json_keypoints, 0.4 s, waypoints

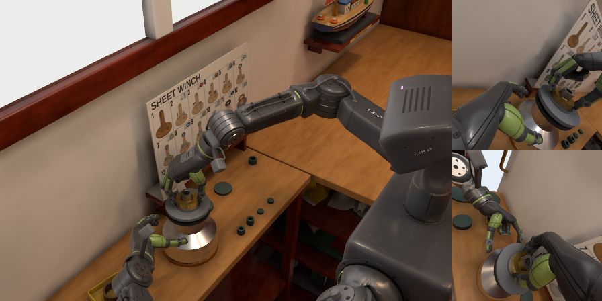R 539 28 174, 0 -2 -100, 80 60 -2, 46, tips 18 13 125, 23 74 125, 6 74 125, -10 43 56, -22 42 51. L 545 94 107, -11 -90 -42, -99 12 2, 88, tips 15 4 124, 24 -98 125, 6 -99 125, -10 -40 66, -22 -39 59. Base. Camera -53 669 979, 47 -64 -61, -81 -59 0
{"right": {"points": [540.0, 30.4, 294.3, 513.1, 8.2, 174.9, 565.7, 47.7, 173.8], "thumb": [17.7, 13.5, 124.8], "index": [22.9, 74.4, 125.4], "middle": [6.1, 74.0, 125.2], "ring": [-10.0, 42.9, 56.1], "little": [-22.0, 42.2, 50.6]}, "left": {"points": [558.4, 201.7, 157.6, 491.3, 100.1, 108.0, 598.3, 87.5, 106.0], "thumb": [15.3, 4.5, 124.2], "index": [23.9, -98.0, 125.1], "middle": [6.4, -98.7, 125.3], "ring": [-9.8, -39.9, 65.8], "little": [-21.6, -38.8, 59.4]}, "base": [0.0, 0.0, 0.000]}

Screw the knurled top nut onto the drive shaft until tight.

{"right": {"points": [539.8, 30.3, 295.2, 530.0, 4.8, 175.6, 548.1, 52.7, 174.9], "thumb": [16.7, 45.5, 116.8], "index": [21.6, 59.9, 122.3], "middle": [6.1, 63.0, 122.2], "ring": [-10.2, 42.3, 55.9], "little": [-21.3, 41.3, 50.9]}, "left": {"points": [558.4, 201.6, 157.5, 491.0, 100.0, 107.8, 598.4, 87.4, 105.8], "thumb": [14.8, 5.0, 124.2], "index": [24.0, -98.8, 125.2], "middle": [6.4, -99.2, 125.3], "ring": [-9.9, -39.9, 65.7], "little": [-21.1, -39.3, 59.2]}, "base": [0.0, -0.1, 0.000]}
